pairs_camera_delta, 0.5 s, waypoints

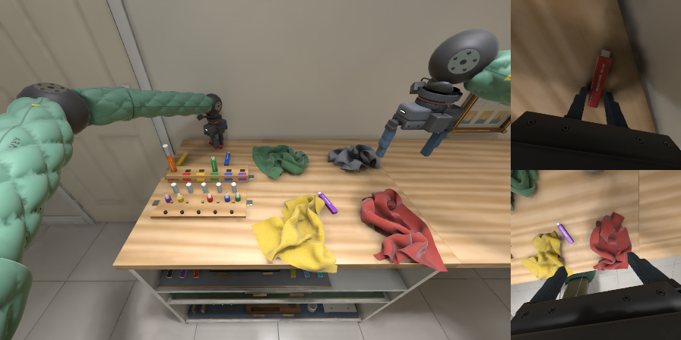R 383 -48 481, 0 77 64, 100 -2 2, 110. L -190 -132 958, 0 77 64, 62 -50 60, 32. Base. Camera 532, 0 -77 -64

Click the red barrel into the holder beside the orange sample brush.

R: position x=+0 y=+0 z=+0 rotation rx=+0.1 ry=+0.0 rz=+0.0 | L: position x=+0 y=+0 z=+0 grip=-30 | base forward=+0 left=+0 turn_left=+0.0
